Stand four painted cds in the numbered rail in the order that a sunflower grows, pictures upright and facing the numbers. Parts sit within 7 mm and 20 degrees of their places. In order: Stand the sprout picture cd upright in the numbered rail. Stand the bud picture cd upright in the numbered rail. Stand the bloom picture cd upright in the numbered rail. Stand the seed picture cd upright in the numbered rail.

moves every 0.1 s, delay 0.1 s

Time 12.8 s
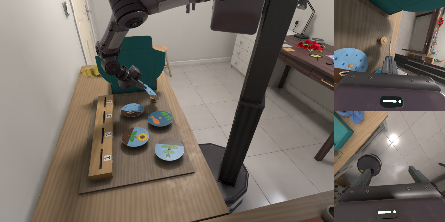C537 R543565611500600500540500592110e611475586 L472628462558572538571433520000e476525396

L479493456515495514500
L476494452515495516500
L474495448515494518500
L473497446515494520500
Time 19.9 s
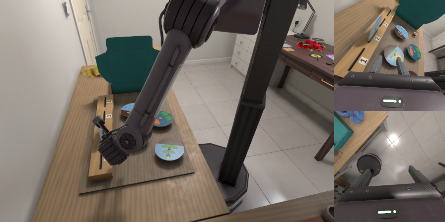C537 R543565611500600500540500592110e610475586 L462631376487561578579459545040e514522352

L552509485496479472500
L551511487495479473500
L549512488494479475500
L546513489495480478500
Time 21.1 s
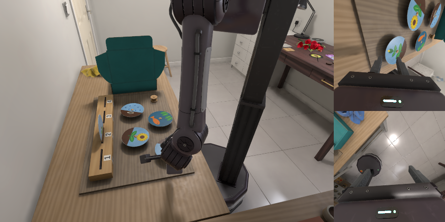C537 R543565611500600500540500592110e610475586 L505643365497579561495439579040e516514350

L500507505500499500500
L500514511500498500500
L500517515
L500517515500499500500
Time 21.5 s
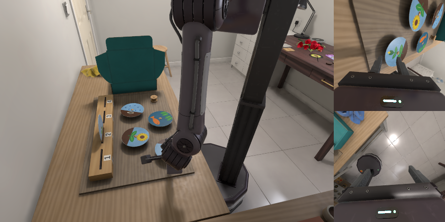C537 R543565611500600500540500592110e610475586 L505647368496579561494439579040e516516350

L500515513
L501511510
L501503506
L501496505
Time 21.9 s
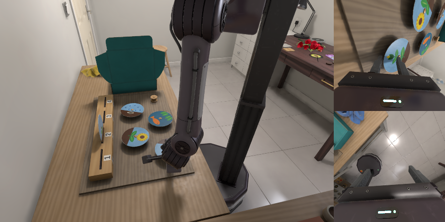C537 R543565611500600500540500592110e610475586 L505653374495579561493439579040e517522351

L500487505
L500481507
L499478509
L500479511
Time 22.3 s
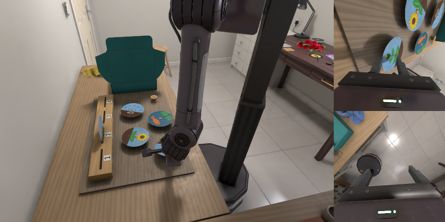C537 R543565611500600500540500592110e610475586 L504647376495579561493439579040e516517350

L500480513
L500483513
L500490507
L500497502
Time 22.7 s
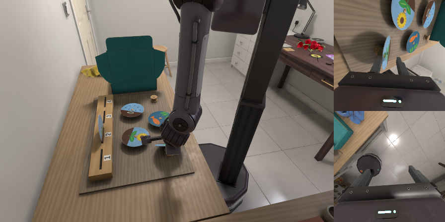C537 R543565611500600500540500592110e610475586 L504639381495579561493439579040e516507350

hold
L501500500500500501460
hold
hold
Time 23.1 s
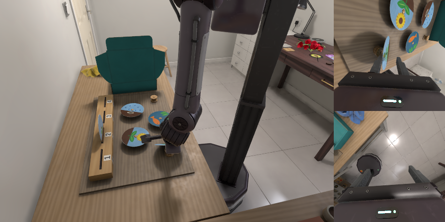C537 R543565611500600500540500592110e610475586 L504639382495579561494439579040e516507350

hold
hold
hold
hold
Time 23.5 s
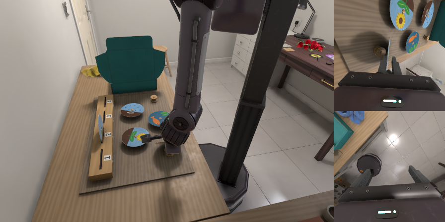C537 R543565611500600500540500592110e610475586 L504639382495579561494439579006e516507350

hold
hold
hold
L501496500
L499490501
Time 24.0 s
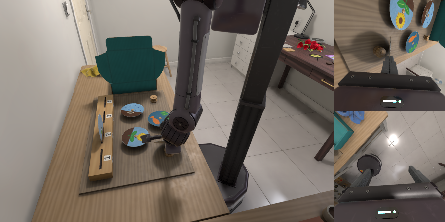C537 R543565611500600500540500592110e610475586 L504639382495579561494439579000e516507350

L491479506499502501500
L480470514498504503500
L468470522495511508500
L458474528492518512500
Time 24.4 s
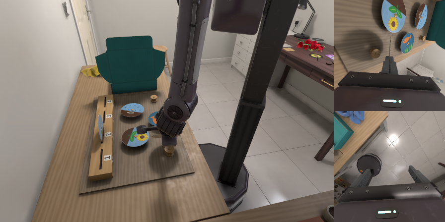C537 R543565611500600500540500592110e610475586 L499631385495580560497440580000e516498351

L454480531491522514500
L454486529490524514500e499502500
L455490526490524513500
L457492525491524513500
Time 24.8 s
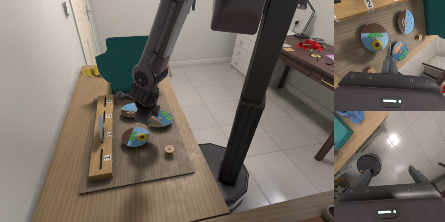C537 R543565611500600500540500592110e610475586 L480622398495586550534454582000e515492352

L462496522491522511500
L465497520492519509500
L469497518493517507500
L471498516493516506500
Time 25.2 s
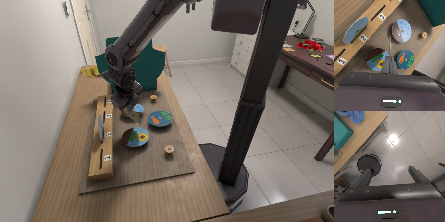C537 R543565611500600500540500592110e610475586 L462620409495592540567473569000e513505352

L472499515493516506500
L473499515494516506500
L472500516494516505500
L471501517494517505500
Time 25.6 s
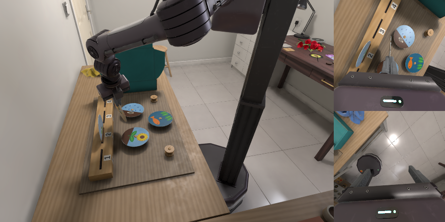C537 R543565611500600500540500592110e610475586 L448619416495595532584486553000e509526355

L470502517494517504500
L469503517493516504500
L470505517494513504500
L474506515496510503500e475507531
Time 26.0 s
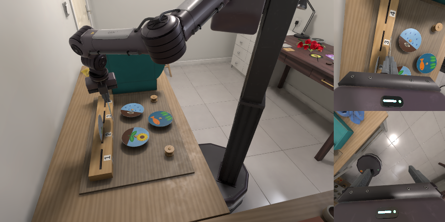C537 R543565611500600500540500592110e610475586 L435621424496597524595496530000e498539369

L481507510498506501500e480500523
L488506505499502501500e487500516
L495505502
L499503500
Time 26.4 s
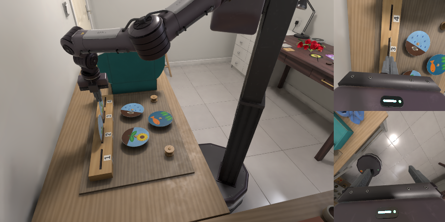C537 R543565611500600500540500592110e611475586 L425624429497598520598499520000e490541379

hold
hold
hold
hold
L502500500
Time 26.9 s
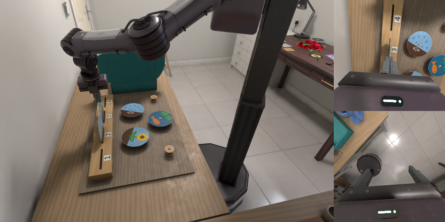C537 R543565611500600500540500592110e611475586 L425625429496598520598500521000e490541380

L503501500
L502503501500501501500
L501504502
L500504503500500500500
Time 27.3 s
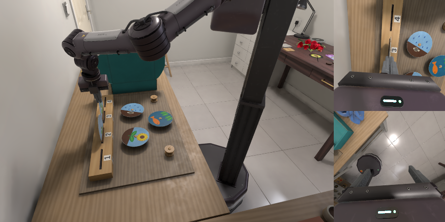C537 R543565611500600500540500592110e611475586 L425626430495598521598500520000e490541379

L500503503
L500503503
L501504501
L501505500
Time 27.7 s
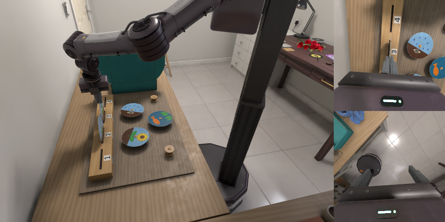C537 R543565611500600500540500592110e611475586 L425628432496598520598500520000e490542381

L501505499
L502505500
L502505500
L501505499
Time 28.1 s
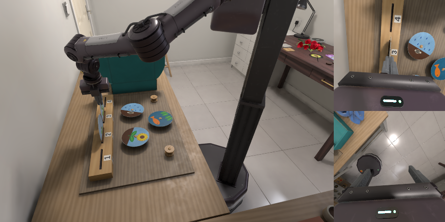C537 R543565611500600500540500592110e611475586 L425630432496598520598500520000e490543382

L501505499
L501504499
L501505499
L501499499
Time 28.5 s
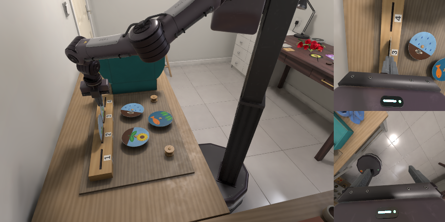C537 R543565611500600500540500592110e611475586 L425632432495598521598500520000e490544382

hold
hold
hold
hold
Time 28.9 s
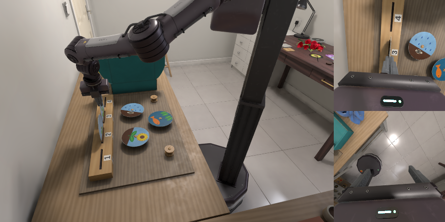C537 R543565611500600500540500592110e610475586 L424632432496598520598500520000e490544382

hold
L501499500500500500518
hold
hold
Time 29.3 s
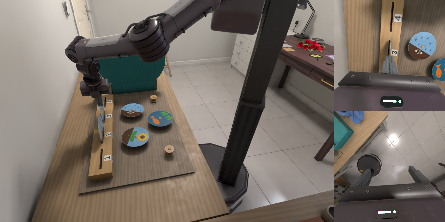C537 R543565611500600500540500592110e611475586 L425632432496598520598500520000e490544382

hold
hold
hold
hold
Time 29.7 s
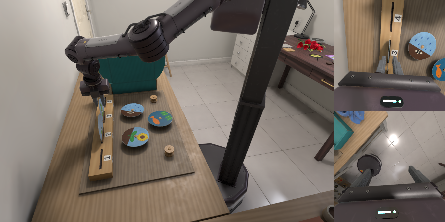C537 R543565611500600500540500592110e611475586 L425632432496598520598500520019e490544383

hold
L502496498500500500522
L504491497500499500500
L510486495500494500500
L517484492499488500500
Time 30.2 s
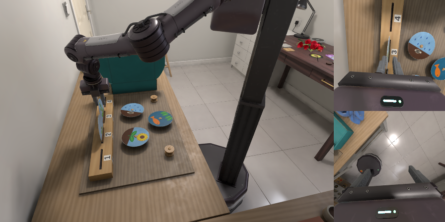C537 R543565611500600500540500592110e611475586 L425630431496598520598500521019e490543381

L523488490498478500500
L526494490498468500500
L525498490499463500500
L523500491500462501500
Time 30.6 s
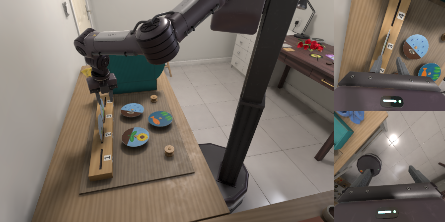C537 R543565611500600500540500592110e611475586 L434625427490598515586501551041e497540371

L523502492501462502500
L523503492502462502500
L522504491502462503500
L522505491503463504500
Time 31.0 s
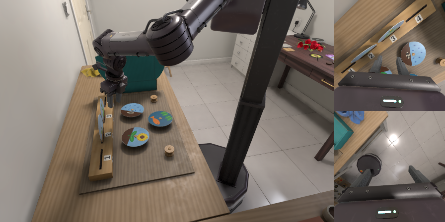C537 R543565611500600500540500592110e610475586 L444626424480598508544502590041e504538363

L521505492504463505500
L521505492505463506500
L521506492506463506500
L521506491506463507500
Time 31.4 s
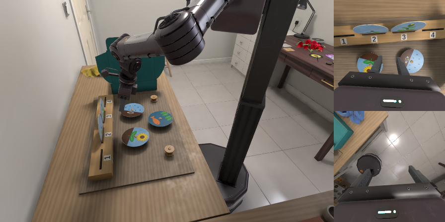C537 R543565611500600500540500592110e610475586 L453628420471596499488497599041e509535359

L521507492507463508500
L520507492508464509500
L520507492508465510500
L521508492509465510500
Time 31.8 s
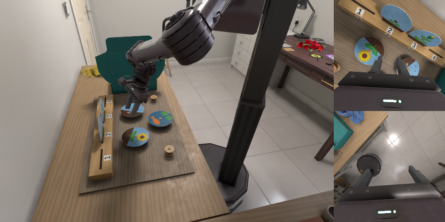C537 R543565611500600500540500592110e610475586 L462631417463592491439483577041e513534356

L520509492510467510500
L518508492510469511500
L516507493509472511500
L515507494508476509500
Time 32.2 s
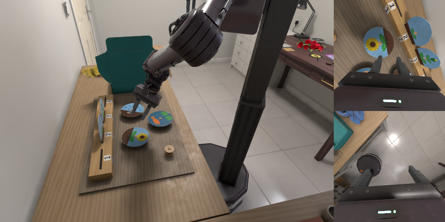C537 R543565611500600500540500592110e610475586 L470635413455588483414462534041e517534354

L513506495507480508500
L511505496507483508500
L509505496507485508500
L509505496506486507500
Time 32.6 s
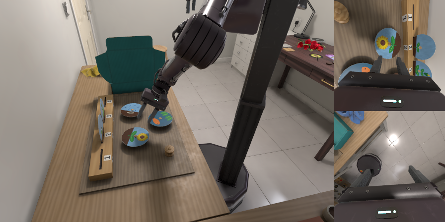C537 R543565611500600500540500592110e610475586 L476638411451584477414449500041e518536354

L509505496506487507500
L508506496505488507500
L507506495505489506500
L507505496505490505500
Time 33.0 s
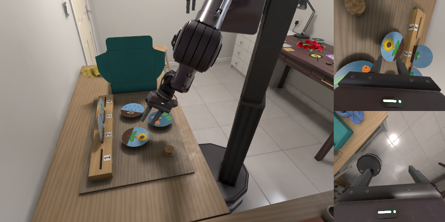C537 R543565611500600500540500592110e610475586 L479641409447581474422442478041e518540356

L506505496504491505500
L505506497502494504500
L503504498501497502500
L502502498
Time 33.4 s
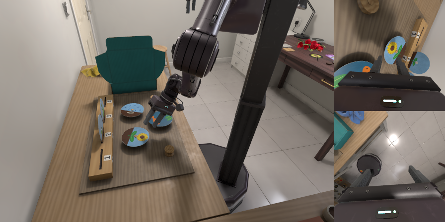C537 R543565611500600500540500592110e610475586 L482643408445579472429438465041e518544358

L501501499
hold
hold
hold
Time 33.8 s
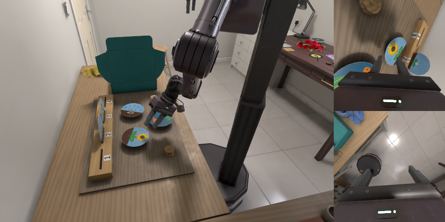C537 R543565611500600500540500592110e610475586 L482644408445579472430438464041e518545359

hold
hold
L500500499
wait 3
L496505497
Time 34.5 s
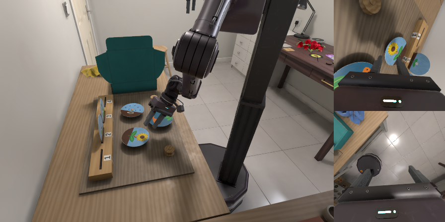C537 R543565611500600500540500592110e610475586 L482644408445579472430438464041e518545359

L491512495500499500500
L489516494
L489516494
L491514495
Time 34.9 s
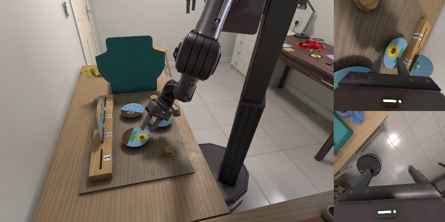C537 R543565611500600500540500592110e610475586 L478649406445579471430438464041e519546359

L492510496
L495503497
L497495497
L497486497
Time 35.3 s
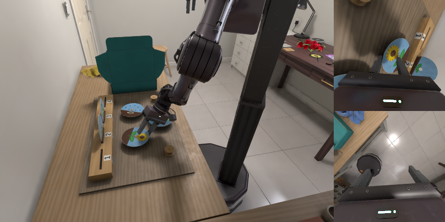C537 R543565611500600500540500592110e610475586 L474653404445579471430438464041e520547359

L495481496
L492479495
L491479494
L490481493
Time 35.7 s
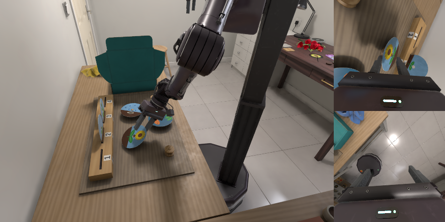C537 R543565611500600500540500592110e610475586 L471644403445579471430438464041e520541356

L490484493
L494490496
hold
hold
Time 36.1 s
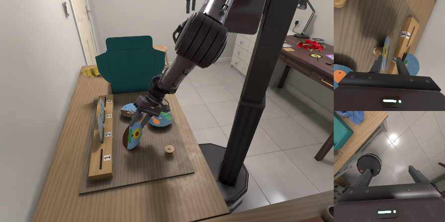C537 R543565611500600500540500592110e610475586 L468639401445579471430438464041e519535353

L501500499500500500460
hold
hold
hold
hold
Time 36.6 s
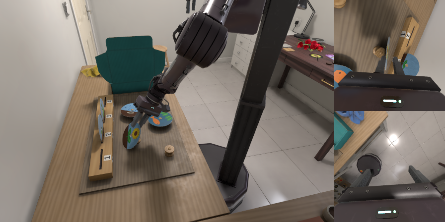C537 R543565611500600500540500592110e610475586 L468639401446579471430438464015e519535353

hold
hold
hold
L501497500
L500492500
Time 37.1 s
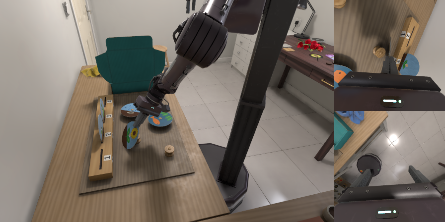C537 R543565611500600500540500592110e610475586 L468639401446579471430438464000e519535353

L500484500
L499476502
L497474504
L496475505500502499500
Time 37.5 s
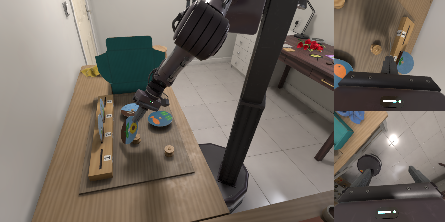C537 R543565611500600500540500592110e610475586 L467631402445579471430438464000e518530352

L495478507499505497500
L494480508497509496500
L492481510495514495500
L489481514494520492500
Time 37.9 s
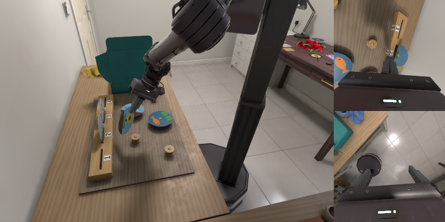C537 R543565611500600500540500592110e610475586 L464621405446580475424441473000e518525351

L486483517492527490500
L485486519491532490500
L484489520491534491500
L484491520492535492500
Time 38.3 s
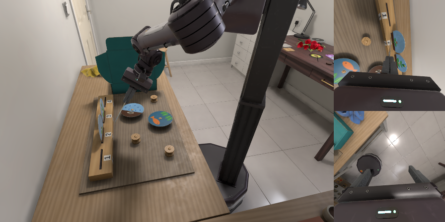C537 R543565611500600500540500592110e610475586 L458614414450585487414452516000e516526352

L485493519492536493500
L485495519493537494500
L485497519493537496500
L485498519494537498500
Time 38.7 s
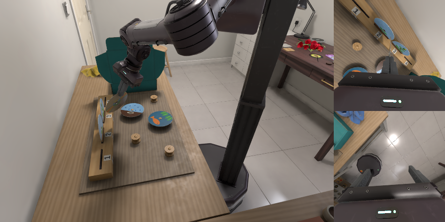C537 R543565611500600500540500592110e610475586 L450612423456590503433465565000e514528354

L484500519495538499500
L484501519495538501500
L484501518495538503500
L485502518496538504500
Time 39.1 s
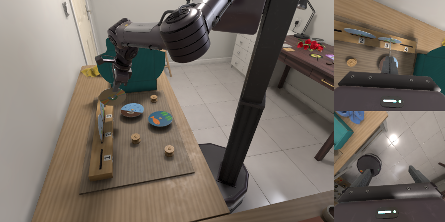C537 R543565611500600500540500592110e610475586 L443612432463591519480472594000e511533357

L485503518497537505500
L484504518498537506500
L484504518499538507500
L483505518499537509500
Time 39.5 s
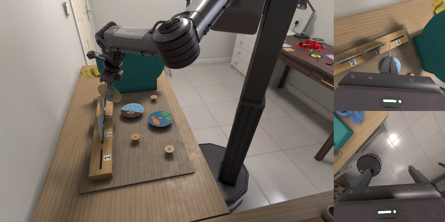C537 R543565611500600500540500592110e610475586 L436614440471589534536477590000e507539361

L482507519500537511500
L482508519501536512500
L482509519502535513500
L482511519502533513500
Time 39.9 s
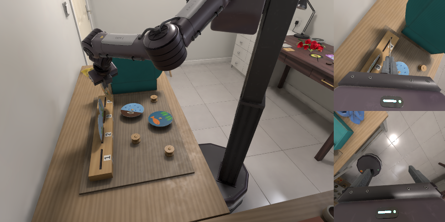C537 R543565611500600500540500592110e610475586 L428617449481585549581486556000e501544370

L483513517502527512500
L485513514502520510500
L489512510501511506500
L493510506500504502500
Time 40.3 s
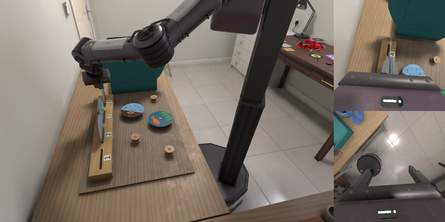C537 R543565611500600500540500592110e611475586 L420623457487581557597499523000e493547381

L497507502500501501500
L500503500
L501501499
L501500499
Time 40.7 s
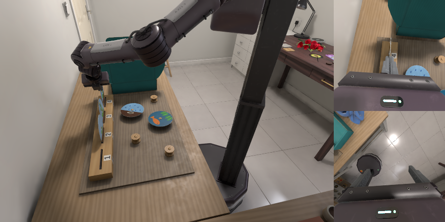C537 R543565611500600500540500592110e611475586 L419626458488581558598500521000e491548385

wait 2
L501500499
L503502499
L503503500
L501503502
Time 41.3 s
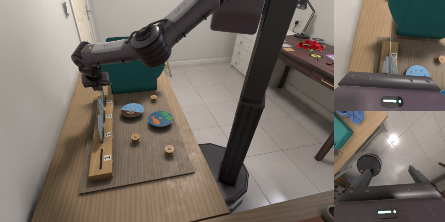C537 R543565611500600500540500592110e611475586 L419627458487581558598500521000e491548385

L500503503
L500504503
L501504502
L501506502
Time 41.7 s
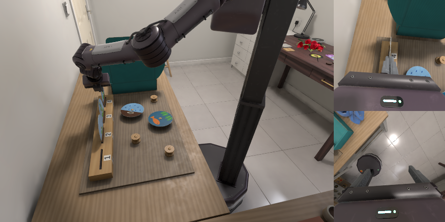C537 R543565611500600500540500592110e611475586 L419628459487581558598500521000e491549386

L500506501
L501505500500500500500
L501504499
L501504499
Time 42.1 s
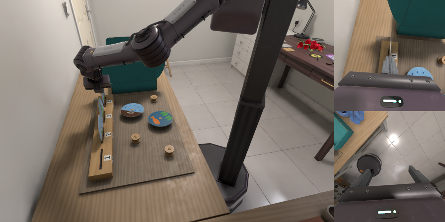C537 R543565611500600500540500592110e611475586 L419631460488581558598500521000e490550388

L501504499500500500500
L501505499
L501505500
L501499499
